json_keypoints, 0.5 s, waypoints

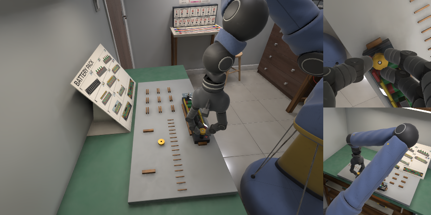R 611 -331 909, 0 -1 -100, 48 -88 1, 13, tips 0 -18 176, 15 19 178, -15 16 178. Base. Camera 930 -92 1332, -40 -66 -64, -83 55 -5
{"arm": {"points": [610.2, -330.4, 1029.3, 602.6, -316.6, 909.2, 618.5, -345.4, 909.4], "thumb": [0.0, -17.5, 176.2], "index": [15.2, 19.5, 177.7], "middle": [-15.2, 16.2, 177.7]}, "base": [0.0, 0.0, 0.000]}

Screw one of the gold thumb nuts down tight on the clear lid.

{"arm": {"points": [613.7, -329.1, 1029.6, 618.9, -321.0, 909.5, 609.9, -338.8, 909.6], "thumb": [0.0, -7.5, 172.2], "index": [15.2, 12.5, 174.8], "middle": [-15.2, 9.3, 174.7]}}
